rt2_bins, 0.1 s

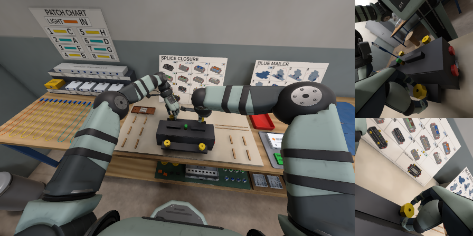R 562 -80 101, -1 0 -100, 93 -38 -1, 20, tips 13 16 104, 13 62 105, 5 37 62, -8 34 55. L 566 82 100, 1 -1 -100, 69 72 0, 21, tips 12 -16 104, 13 -63 106, 6 -36 62, -9 -34 55. Base. Head 6 49. Camera 134 8 586, 65 7 -76, 10 -99 0

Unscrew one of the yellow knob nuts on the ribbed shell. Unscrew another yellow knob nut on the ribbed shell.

0 128 128 128 128 127 109 191 128 128 128 128 128 128 128 128 128 128 128 128 129 128 128 129 128 112 189 128 128 128 128 128 128 128 128 128 128 128 128 128 128 128 128 128
